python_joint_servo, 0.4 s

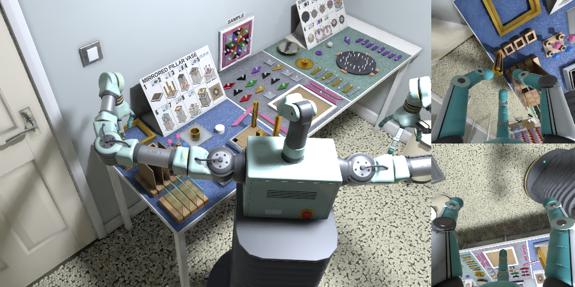R joints 122 88 -96 122 -132 144 69, 304 -450 255, 0 0 -100, 0 100 0, 142, tips 0 -82 147, 71 41 147, -71 41 147. L joints 115 88 -102 84 -135 128 -94, 353 628 197, 0 -1 -100, 71 -71 1, 40, tips 0 28 147, 24 -14 147, -24 -14 146. Torso joints 313. Base. Camera -768 202 1329, 68 3 -73, 5 -100 1
right.servo_j([2.132, 1.534, -1.682, 2.127, -2.304, 2.519, 1.213])
right.gripper.move(0.142)
right.move_thumb(0.000, -0.082, 0.147)
right.move_index(0.071, 0.041, 0.147)
right.move_middle(-0.071, 0.041, 0.147)
left.servo_j([2.000, 1.536, -1.788, 1.471, -2.364, 2.226, -1.645])
left.gripper.move(0.040)
left.move_thumb(0.000, 0.028, 0.147)
left.move_index(0.024, -0.014, 0.147)
left.move_middle(-0.024, -0.014, 0.146)
torso.move(0.313)
base.move(0.000, 0.000, 0.000)

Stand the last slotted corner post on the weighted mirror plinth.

left.servo_j([2.000, 1.538, -1.785, 1.458, -2.379, 2.233, -1.668])
left.move_thumb(0.000, 0.027, 0.146)
left.move_middle(-0.025, -0.014, 0.147)
